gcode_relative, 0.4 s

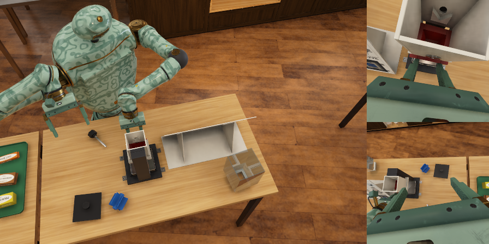R 389 -316 1202, 55 -15 -82, -27 -96 -1, 110. L 463 -105 963, 41 -22 -88, -49 -87 -1, 45. Base. Camera 1087 -405 2109, -39 38 -84, 69 73 1

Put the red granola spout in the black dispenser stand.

T2 G91 G1 X9.2 Y-4.7 Z0.3
